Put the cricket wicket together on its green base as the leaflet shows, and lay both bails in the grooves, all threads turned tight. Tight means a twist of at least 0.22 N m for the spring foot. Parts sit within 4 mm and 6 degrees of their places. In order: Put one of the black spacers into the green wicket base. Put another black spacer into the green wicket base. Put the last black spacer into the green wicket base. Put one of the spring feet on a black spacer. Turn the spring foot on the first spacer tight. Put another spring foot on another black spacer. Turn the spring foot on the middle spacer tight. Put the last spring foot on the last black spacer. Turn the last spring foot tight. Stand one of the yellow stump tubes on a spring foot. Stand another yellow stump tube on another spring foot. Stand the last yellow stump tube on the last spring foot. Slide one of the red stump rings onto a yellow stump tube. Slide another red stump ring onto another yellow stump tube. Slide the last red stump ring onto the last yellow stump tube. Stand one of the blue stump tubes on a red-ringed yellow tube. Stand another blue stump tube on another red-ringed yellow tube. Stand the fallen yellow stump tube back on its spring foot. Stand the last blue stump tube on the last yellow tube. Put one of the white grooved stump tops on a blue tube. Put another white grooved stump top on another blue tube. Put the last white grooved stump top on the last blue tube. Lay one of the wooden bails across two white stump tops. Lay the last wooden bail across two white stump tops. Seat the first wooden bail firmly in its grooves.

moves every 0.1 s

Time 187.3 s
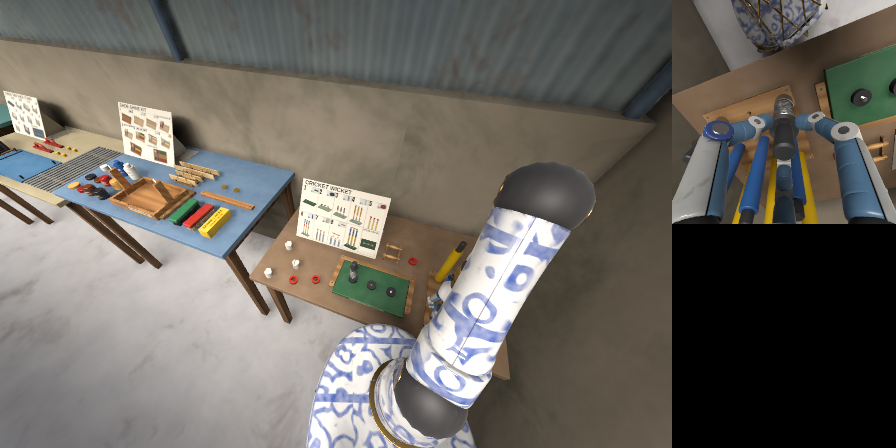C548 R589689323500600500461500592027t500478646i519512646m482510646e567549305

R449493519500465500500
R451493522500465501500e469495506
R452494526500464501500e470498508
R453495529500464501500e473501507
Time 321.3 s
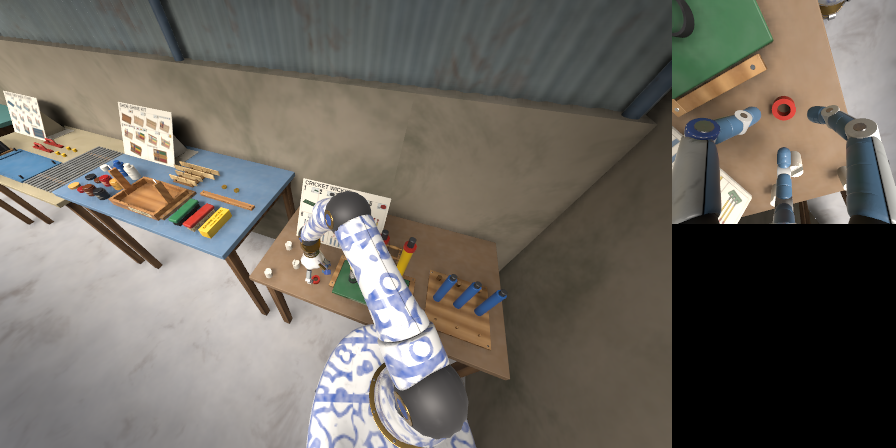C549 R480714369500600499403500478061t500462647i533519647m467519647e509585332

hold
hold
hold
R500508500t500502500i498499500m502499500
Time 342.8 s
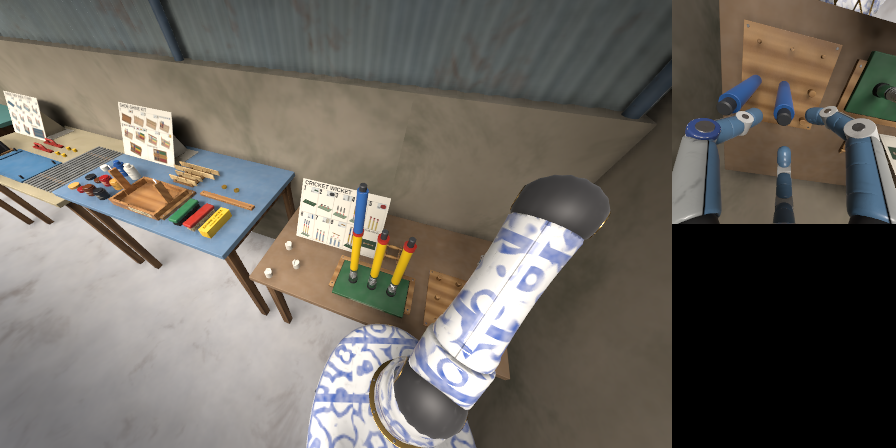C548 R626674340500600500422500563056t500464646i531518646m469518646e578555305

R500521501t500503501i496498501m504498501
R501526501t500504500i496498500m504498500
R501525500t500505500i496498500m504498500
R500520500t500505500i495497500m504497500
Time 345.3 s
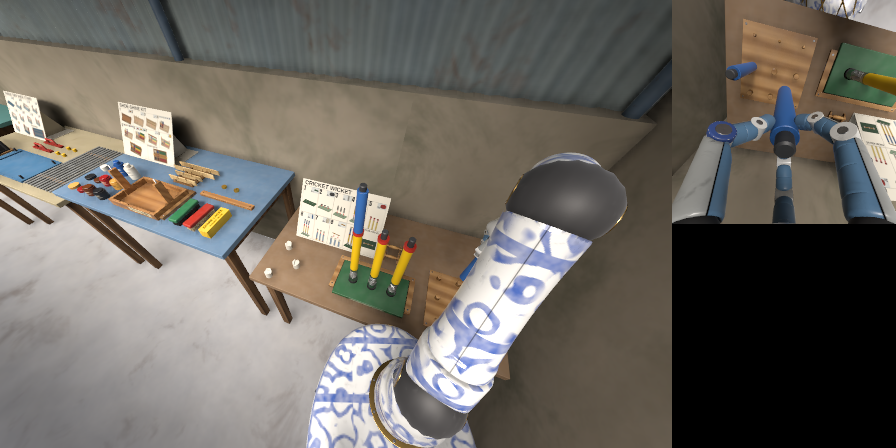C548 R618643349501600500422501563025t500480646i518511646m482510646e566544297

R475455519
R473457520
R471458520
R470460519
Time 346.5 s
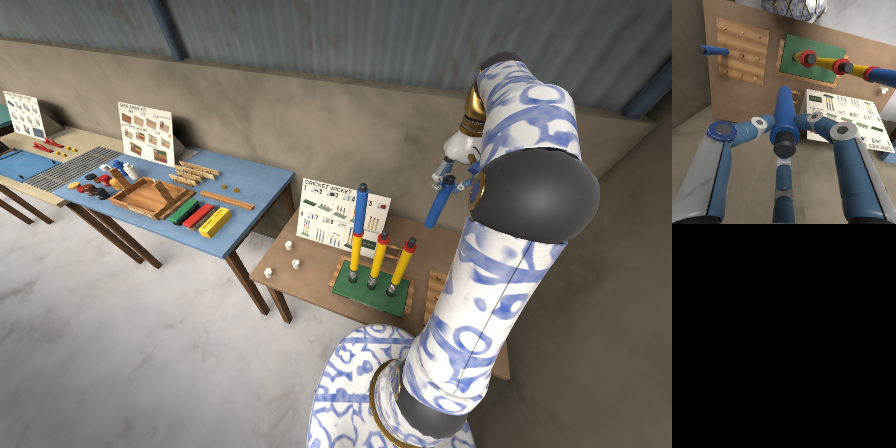C548 R575594369501600500422501563025t500480646i518511646m482510646e549538292

R453473502
R453476498
R452480496
R455488495
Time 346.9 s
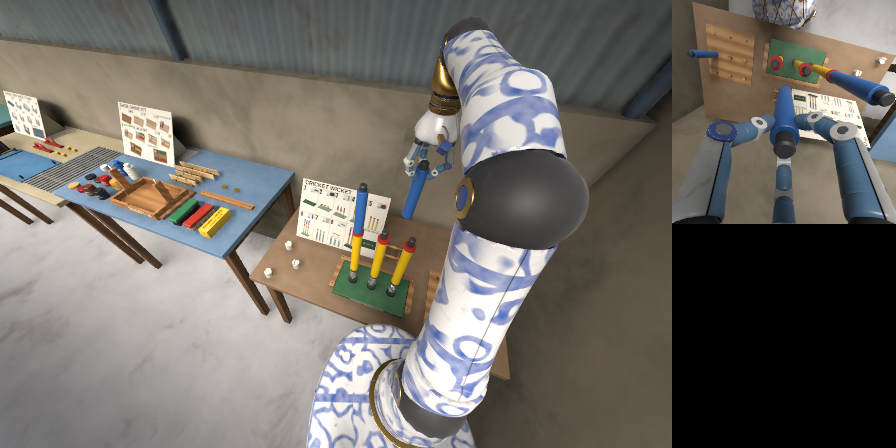C548 R554584369501600500422501563025t500480646i518511646m483510646e544537289

R460496494
R472506495
R484512497t500520490i477482485m522489487
R493509499t500517492i481484488m518491490
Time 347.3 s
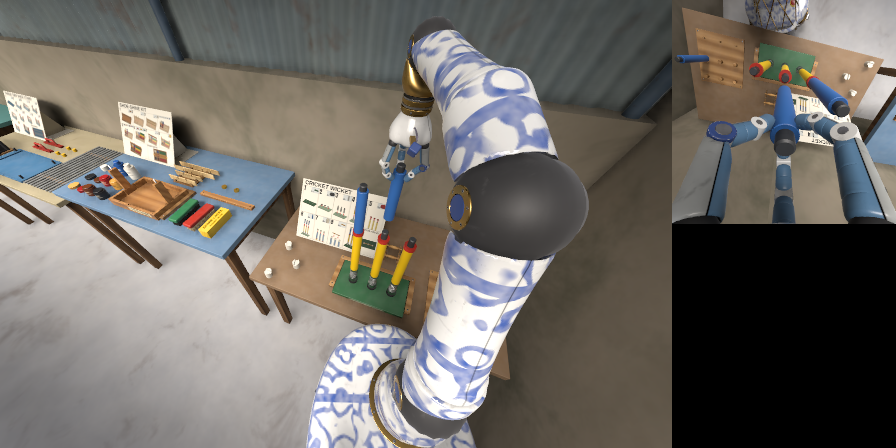C548 R542585367501600500422501563025t500480646i519512646m483509646e541535286

R498503500t500519491i478482486m521490488
Rt500521489i475481483m523488486
Rt500516493i481485489m517491491
Ri481485488
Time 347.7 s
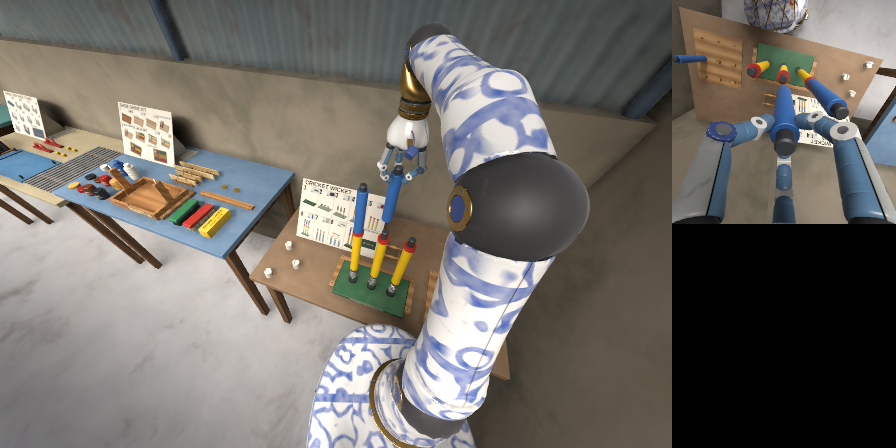C548 R541586367500600500422500563025t500479646i519511647m483510646e541535286

hold
R500503495i482485489m516492492
R500508486499500501500
R500512484t500515493m515492492
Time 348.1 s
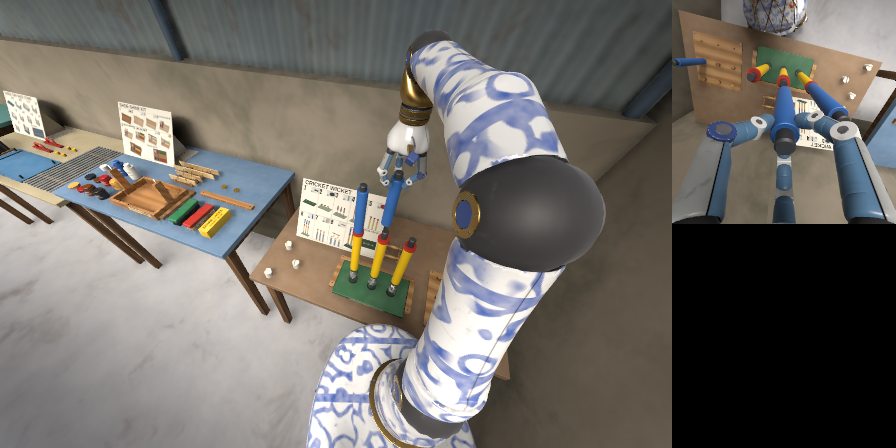C549 R541588363499600499422500563026t500479647i520511647m483510646e541535283

R500514490499500501500t500517492i480484488m517491491
R500514497t500519490i478483485m519490489
R500513500499500500500t501517491i480484487m517491490
R500514500t501516493i482485489m515492492
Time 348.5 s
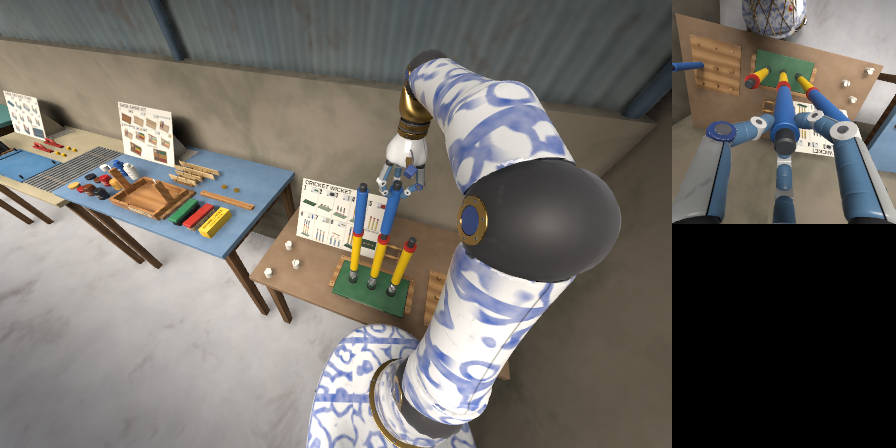C548 R541595362499600498422501563026t500479646i520510647m484510645e541534281

R500518500t501515493i482486489m513492493
R501518500t501517492i480485488m515491492
R501515500t501519491i478484486m518490490
R500510500t501521490i475482484m520488488
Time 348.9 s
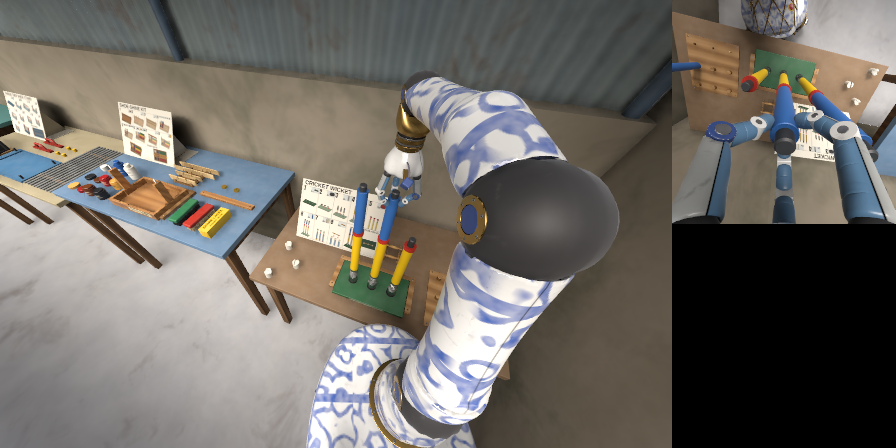C548 R541602362499600498422501563025t500479646i520510647m484510645e541534281

Rt501520490i477483485m518489489
Rt501516493i482486489m514492493
Rt501518491i479484487m516491491
Rt501520490i477483485m518489489
Rt500510496i487491494m510494496
Rt500499500i499500500m500499500
R500500500i501500500m499500500
Rt500499500i501501500m499501500
Rt500499500i501501500m498501500
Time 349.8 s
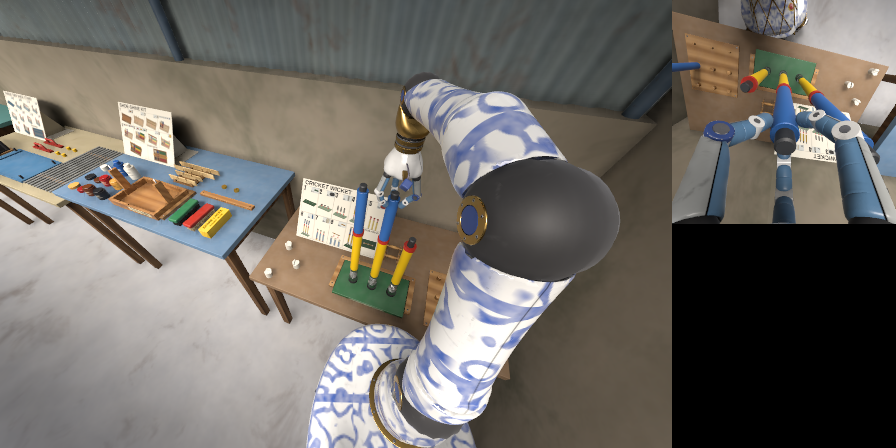C548 R541602361499600498422501563030t500477647i522512647m482511646e541534281

Rt500498500i502501500m498502500
Rt500491500i507504499m491505500
Rt500488500i510506500m488507501
Ri508505500
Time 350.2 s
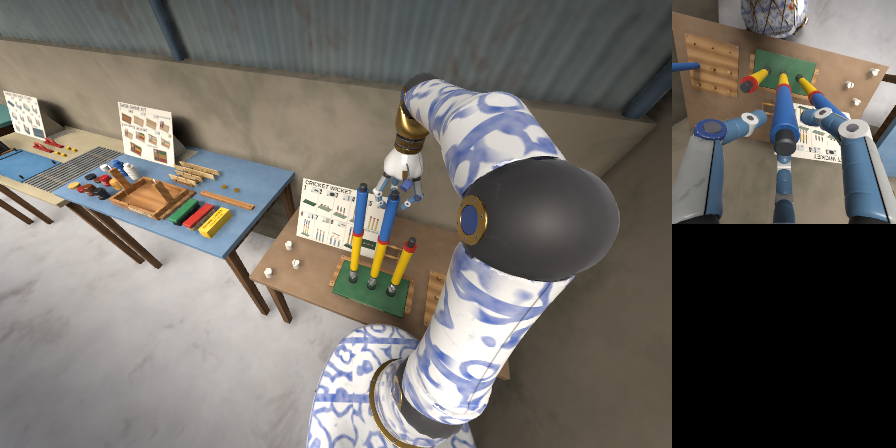C548 R541602361499600498422501563049t500467647i529516647m473516646e541534281

R500496500
R500486500501500499500
R500474500502500499500
R501464499
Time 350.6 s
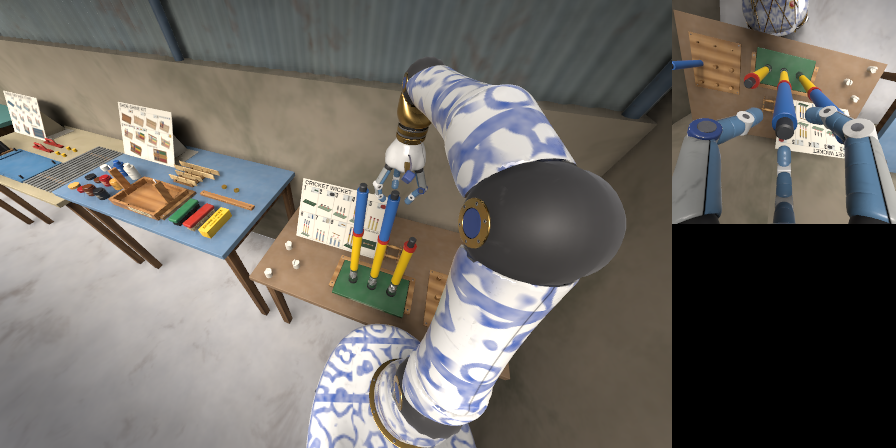C548 R541594362500600500422500563056t500464647i531518647m469518647e541534280

R504460498
R509465497
R518475495
R530489492
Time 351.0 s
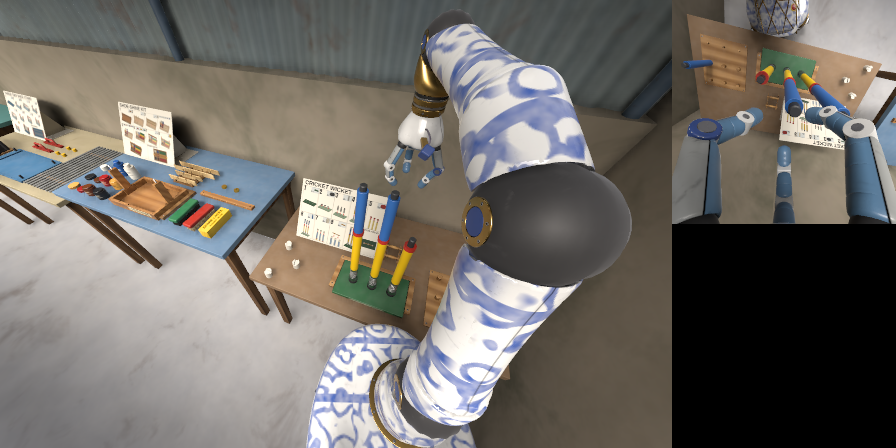C548 R547581360500600500422500563056t500464647i531518647m469518647e542534280

R539503490
R545515488
R547522487
R547527487
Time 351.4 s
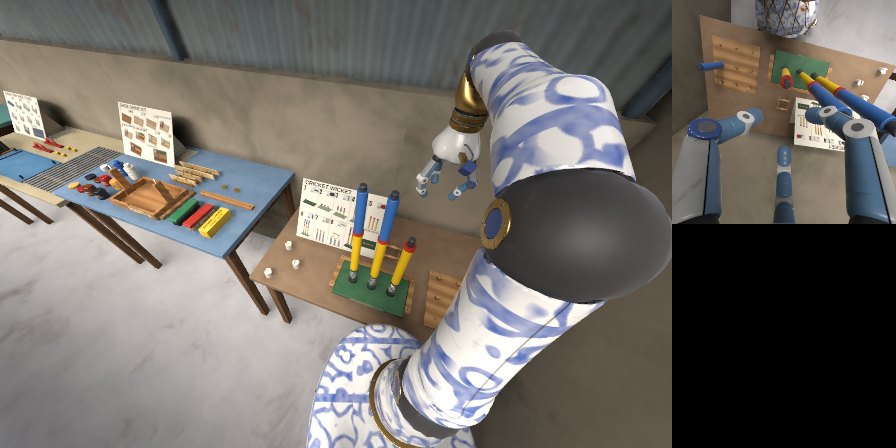C548 R566588355499600500422500563056t500464647i531518647m469518647e544533277

R545529488
R543531489
R542533489
R542534489
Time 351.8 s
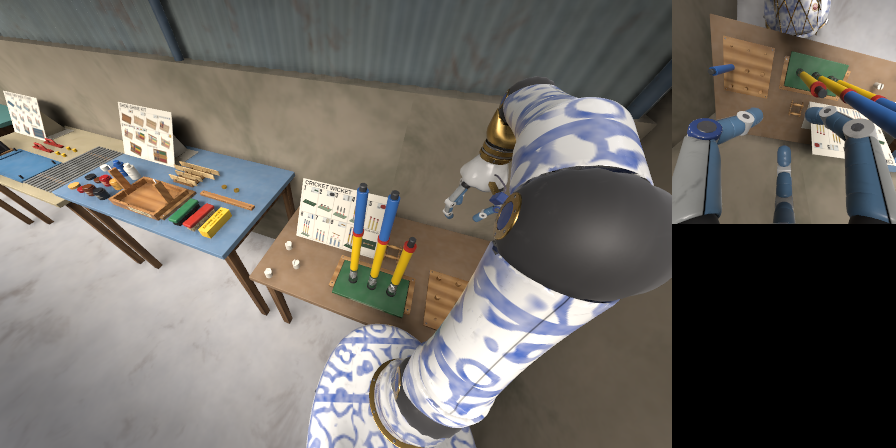C548 R584602350499600499422500563056t500464647i531518647m469518647e547533277

R541535489
R541536489
R540537489
R539537490
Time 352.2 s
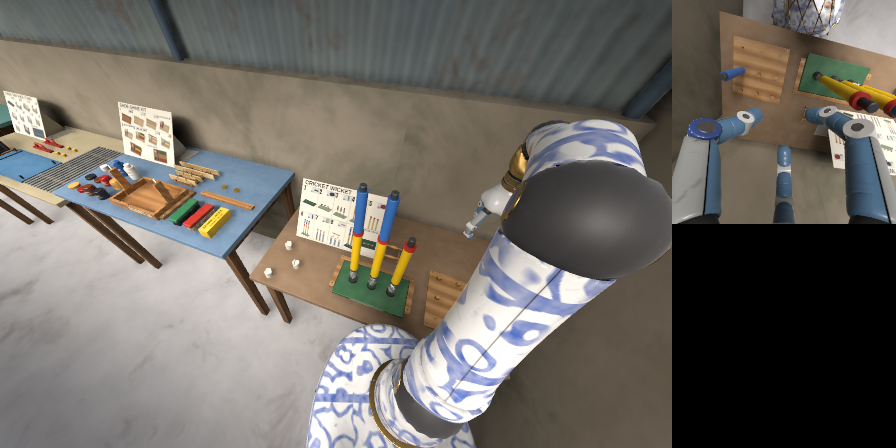C548 R601618345499600499422500563056t500464647i531518647m469518647e552535282

R539538490501500499500
R539538490e516509520
R538539490
R537539491
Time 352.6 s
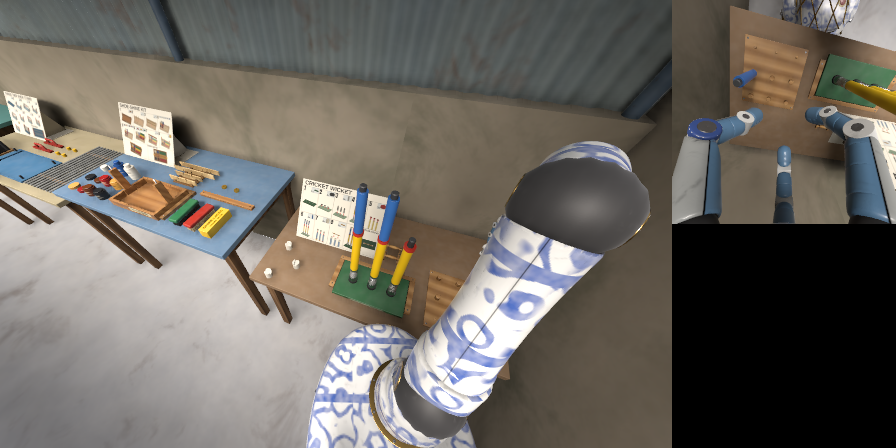C549 R617634341499600500422499563056t500464647i531518647m469518647e560539290

R537540491
R537542491
R535542491
R534543492
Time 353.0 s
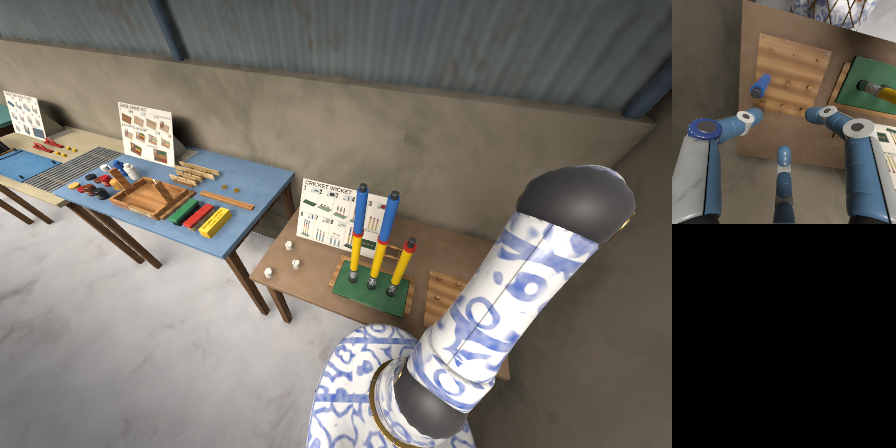C549 R633652336499600500422500563056t500464647i531518647m469518647e572547298

R532544493
R529544494
R524541494
R515533497
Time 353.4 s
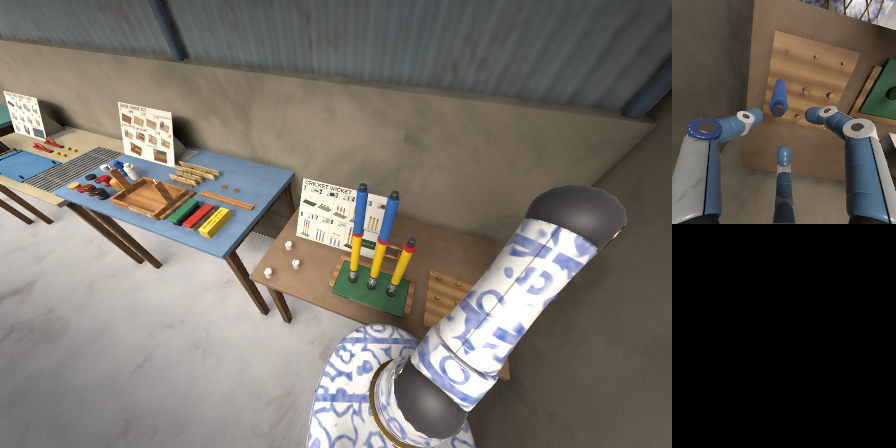C548 R644670333499600500422500563056t500464647i531518647m469518647e584558303

R508523499
R502512500
hold
hold
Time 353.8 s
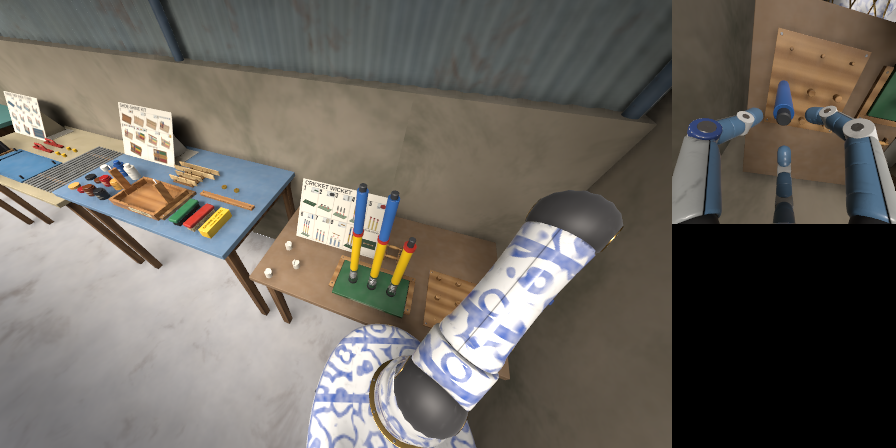C548 R645674333500600500422500563056t500464647i531518647m469518647e588561304

hold
R500510501t500505500i495498500m504497500
R501521501m505497500
R501526501t500505500i495497500
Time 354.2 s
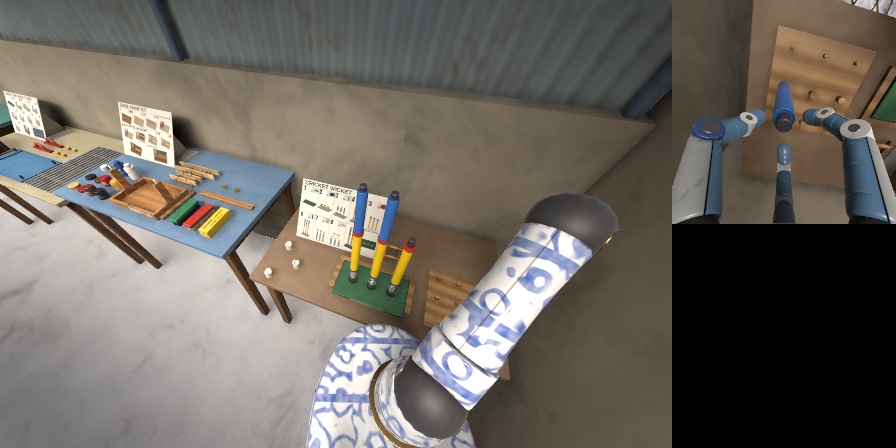C548 R645680334500600500422500563047t500469647i528516647m473516647e589563305

R500524500t500505500i495497500m505497500
R500520500t500505500i495497500m505497500
R500514500t500505500i495497500m505497500
R500508500t500505500i495497500m505497500
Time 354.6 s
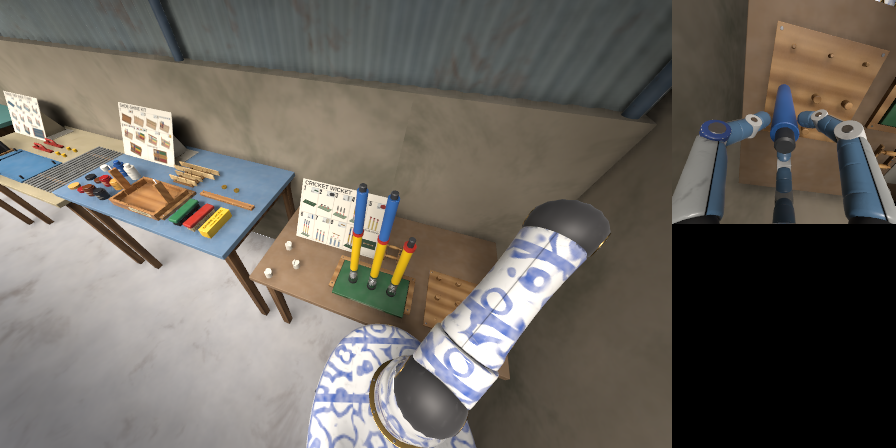C548 R645688334500600500422500563035t500474647i522513647m478513647e592568307

Rt500505500i495497500m505497500
Rt500505500i495497500m505497500
R500500500t500503500i498499500m505497500
Rt500505498i493496497m506496497
Rt500513493i482490490m517490490
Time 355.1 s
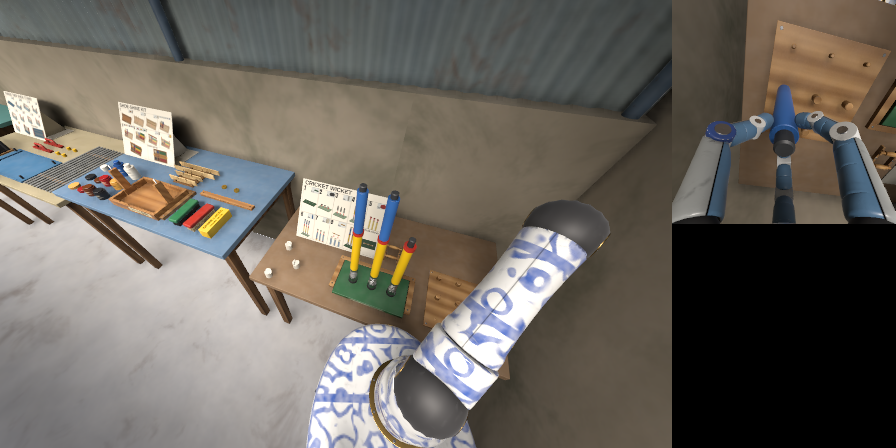C548 R645688333500600500422500563028t500478647i519511647m482510647e593568307

Rt500521489i473485483m526485483
Rt500519491i476486485m523487485
R500498500
R500489500
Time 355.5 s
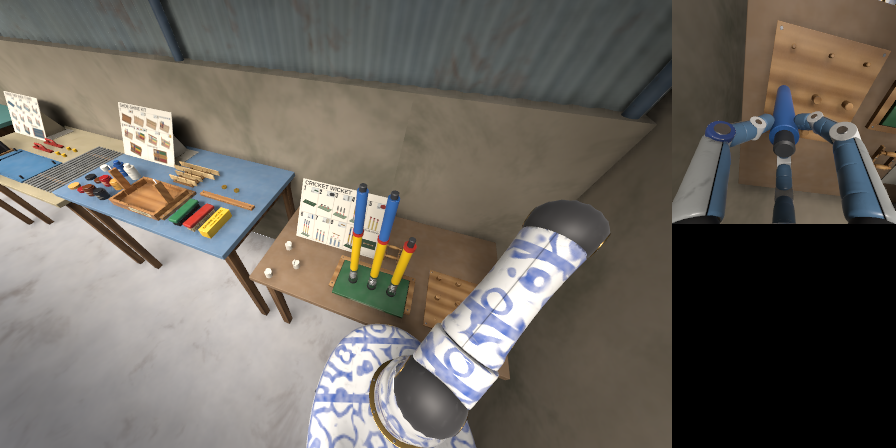C548 R645688333500600500422500563025t500479646i518511646m483510646e592568307

R500477500e490488498
R498465501
R495456502t500520490i476484484m523487485
R490450503t500522488i474480482m523487485
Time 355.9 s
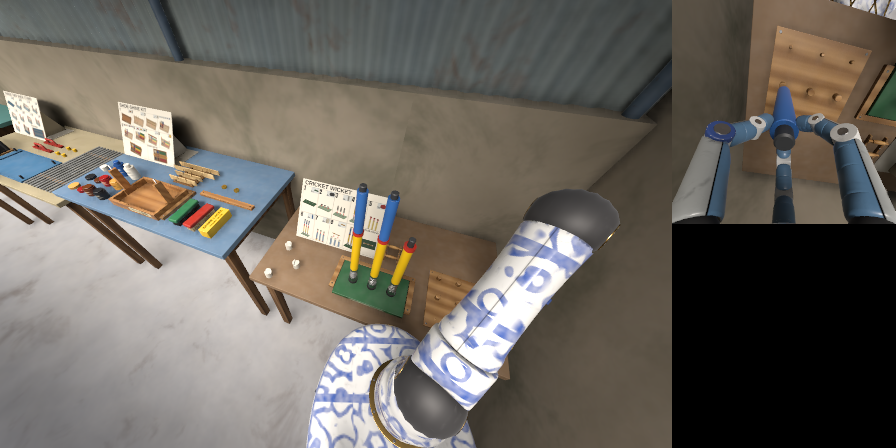C548 R644672334500600500422500563025t500478646i517513646m485508645e587561305

R484448505i475479482m523488486
R479449507t500523488
R475450509t500522489i476478482
R473452509
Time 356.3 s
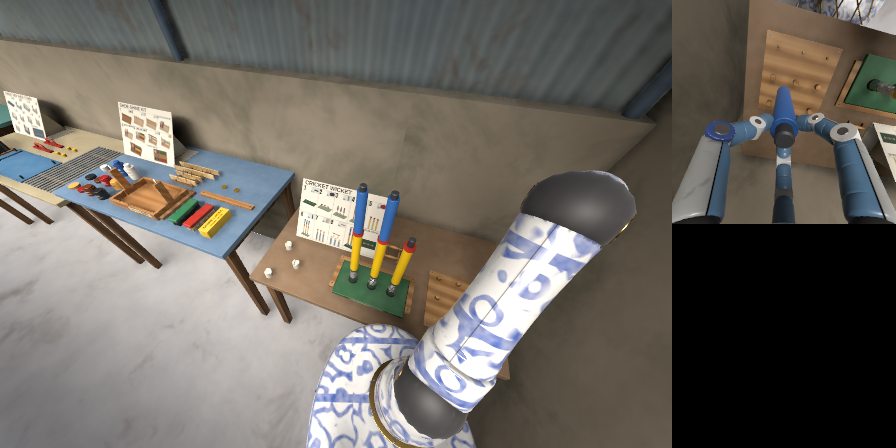C548 R635650337501600501422500563025t500478646i518513646m485508645e575549299

R471454509
R468455509
R467456510
R466457511t500523488i476477481m522489487
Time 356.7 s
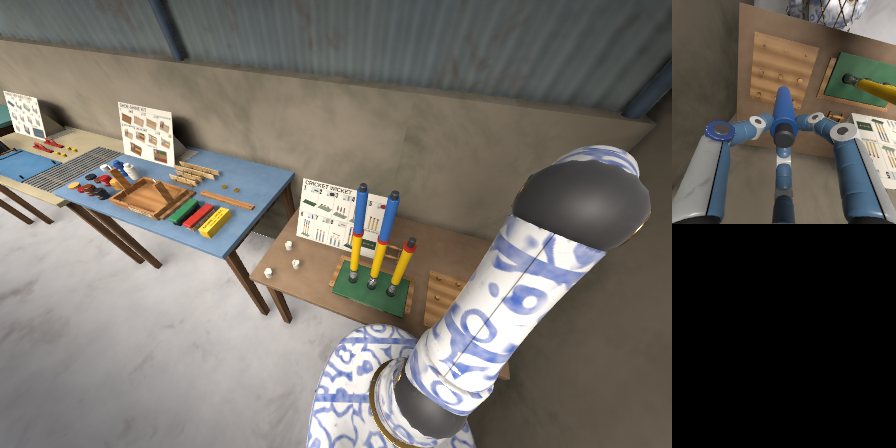C548 R622632341501600501422500563025t500478646i518512646m485508645e564541292

R465458511
R464458511
R463459511
R462460512
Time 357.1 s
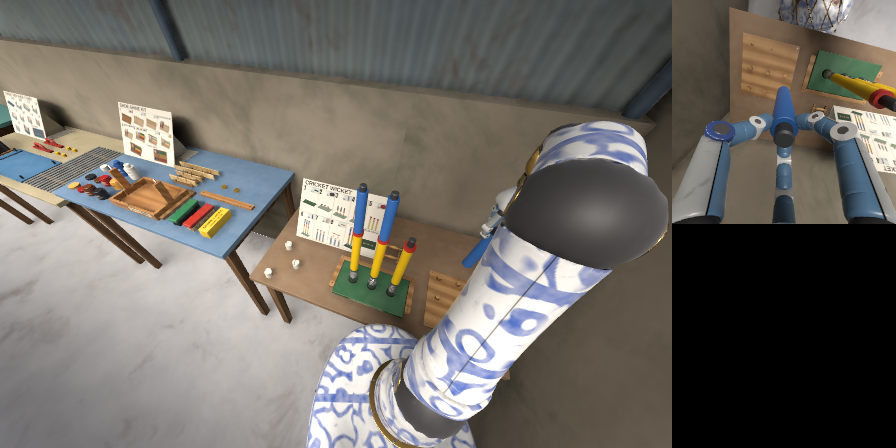C548 R606614346501600501422500563025t500478646i519512646m486508644e555536285

R461462512i476477481m520489488
R460462512
R459463512
R459465512
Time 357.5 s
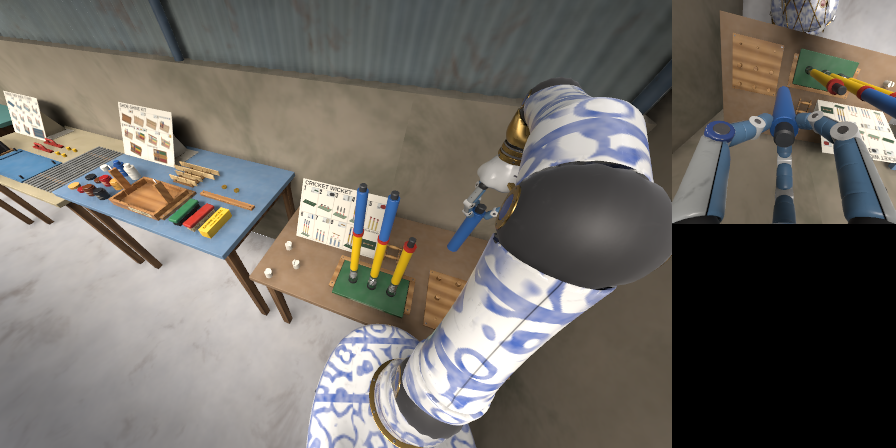C548 R590598351501600500422500563025t500478646i519511646m486509644e550534280

R457466513i475477481m519490489
R455468513
R455471513
R458477512m517490490
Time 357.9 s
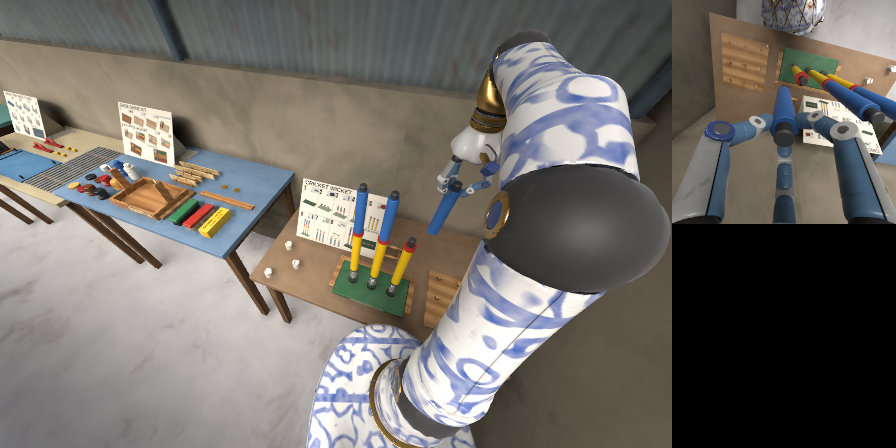C548 R571585356501600500422500563025t500478646i520511647m487509645e546534279

R463486511
R474499508
R484509505
R492509502
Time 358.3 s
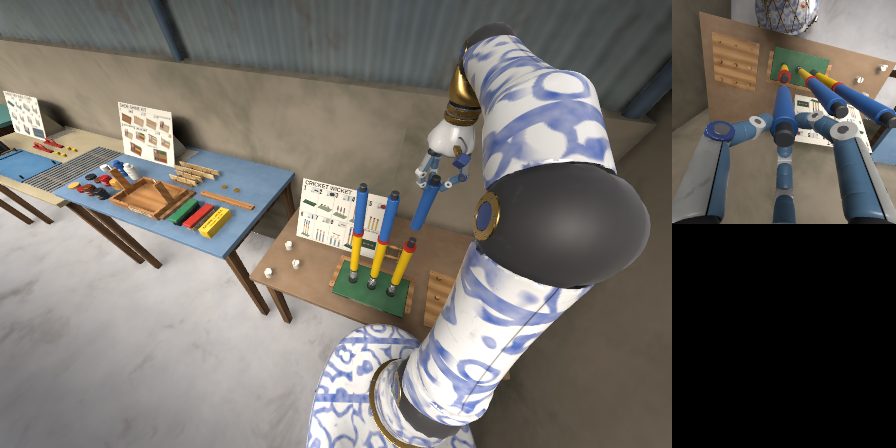C548 R561586359500600500422500563025t500478646i520511647m486509645e544534280

Rt501524487i475477480m516490491
hold
hold
R500503492498500501500
